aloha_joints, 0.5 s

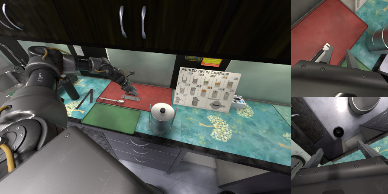R joints -5 132 -6 120 -57 30 128, 354 -524 327, 0 0 -100, 0 100 0, 110. L joints 102 66 -124 96 -32 10 -99, 578 425 144, 43 -39 -82, -67 -74 0, 40. Torso joints 803. Base. Head 33 44. Camera 119 44 663, 61 39 -69, 54 -84 0
[1.782, 1.155, -2.167, 1.672, -0.559, 0.172, -1.734, 0.37, -0.085, 2.305, -0.105, 2.089, -0.995, 0.524, 2.239, 1.00, 0.803, 0.000, 0.000, 0.000, 0.570, 0.768]

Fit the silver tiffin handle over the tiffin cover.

[1.590, 0.927, -2.272, 0.897, -0.577, 0.912, -2.384, 0.37, -0.085, 2.303, -0.106, 2.089, -0.995, 0.522, 2.238, 1.00, 0.804, 0.000, 0.000, 0.000, 0.570, 0.768]
